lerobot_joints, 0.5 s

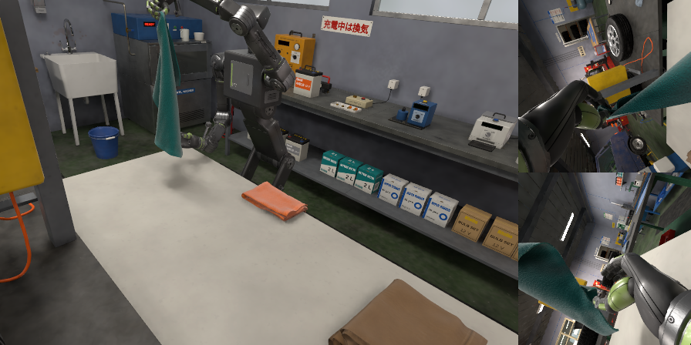R joints -4 -1 -36 86 53 51 45, 465 -25 968, 74 48 47, 55 -84 0, 46, tips 15 16 124, 21 77 125, 4 78 126, -12 79 122, -27 81 110. L joints 140 -10 -98 50 71 -98 -3, 532 14 1466, 35 82 -44, -90 42 7, 0, tips 16 -47 121, 21 -55 125, 4 -55 124, -12 -50 122, -27 -52 109. Torso joints 474. Base. Camera 1216 1193 1549, -65 -59 -47, -70 71 8
{"right_j1.pos": -3.6, "right_j2.pos": -1.2, "right_j3.pos": -36.4, "right_j4.pos": 86.5, "right_j5.pos": 52.8, "right_j6.pos": 51.1, "right_j7.pos": 45.1, "right_grip.pos": 48, "right_thumb_x.pos": 14.8, "right_thumb_y.pos": 16.2, "right_thumb_z.pos": 124.2, "right_index_x.pos": 21.1, "right_index_y.pos": 77.4, "right_index_z.pos": 125.3, "right_middle_x.pos": 3.7, "right_middle_y.pos": 77.9, "right_middle_z.pos": 125.5, "right_ring_x.pos": -12.2, "right_ring_y.pos": 78.8, "right_ring_z.pos": 121.7, "right_little_x.pos": -27.1, "right_little_y.pos": 80.6, "right_little_z.pos": 109.5, "left_j1.pos": 139.9, "left_j2.pos": -9.9, "left_j3.pos": -97.9, "left_j4.pos": 50.0, "left_j5.pos": 71.0, "left_j6.pos": -97.7, "left_j7.pos": -3.4, "left_grip.pos": 0, "left_thumb_x.pos": 15.5, "left_thumb_y.pos": -47.2, "left_thumb_z.pos": 121.4, "left_index_x.pos": 21.3, "left_index_y.pos": -54.7, "left_index_z.pos": 125.3, "left_middle_x.pos": 4.2, "left_middle_y.pos": -55.2, "left_middle_z.pos": 123.9, "left_ring_x.pos": -12.3, "left_ring_y.pos": -50.3, "left_ring_z.pos": 121.7, "left_little_x.pos": -27.5, "left_little_y.pos": -52.2, "left_little_z.pos": 109.4, "t1.pos": 474.0, "forward.pos": 0.0, "left.pos": 0.0, "turn_left.pos": 0.0}

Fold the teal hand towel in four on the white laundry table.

{"right_j1.pos": 2.1, "right_j2.pos": -0.9, "right_j3.pos": -38.6, "right_j4.pos": 83.1, "right_j5.pos": 58.8, "right_j6.pos": 52.3, "right_j7.pos": 42.1, "right_grip.pos": 48, "right_thumb_x.pos": 14.8, "right_thumb_y.pos": 16.0, "right_thumb_z.pos": 124.2, "right_index_x.pos": 21.1, "right_index_y.pos": 78.1, "right_index_z.pos": 125.3, "right_middle_x.pos": 3.7, "right_middle_y.pos": 78.0, "right_middle_z.pos": 125.6, "right_ring_x.pos": -12.2, "right_ring_y.pos": 79.0, "right_ring_z.pos": 121.6, "right_little_x.pos": -27.0, "right_little_y.pos": 80.6, "right_little_z.pos": 109.5, "left_j1.pos": 139.9, "left_j2.pos": -9.9, "left_j3.pos": -97.9, "left_j4.pos": 50.2, "left_j5.pos": 70.9, "left_j6.pos": -97.8, "left_j7.pos": -3.3, "left_grip.pos": 0, "left_thumb_x.pos": 21.0, "left_thumb_y.pos": -80.6, "left_thumb_z.pos": 99.2, "left_index_x.pos": 19.6, "left_index_y.pos": -31.7, "left_index_z.pos": 112.8, "left_middle_x.pos": 4.3, "left_middle_y.pos": -45.7, "left_middle_z.pos": 119.3, "left_ring_x.pos": -12.3, "left_ring_y.pos": -50.7, "left_ring_z.pos": 121.7, "left_little_x.pos": -27.5, "left_little_y.pos": -52.2, "left_little_z.pos": 109.4, "t1.pos": 474.8, "forward.pos": 0.1, "left.pos": 0.0, "turn_left.pos": 0.0}
